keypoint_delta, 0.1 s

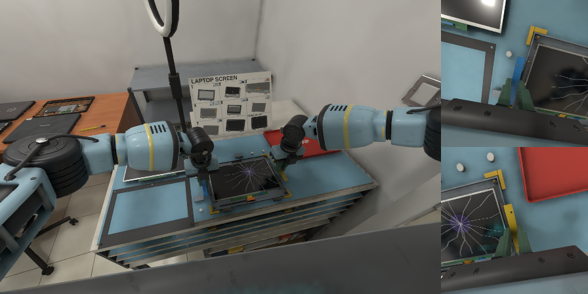R 245 542 420, 0 100 1, 97 0 23, 14. L -64 540 354, -1 100 1, 97 1 22, 14. Base. Head -8 45. Camera 588, 0 71 71, 100 0 0

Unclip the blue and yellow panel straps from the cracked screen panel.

R523511493513500503487500497 L460501480487500495513500501 B500500500 E499500
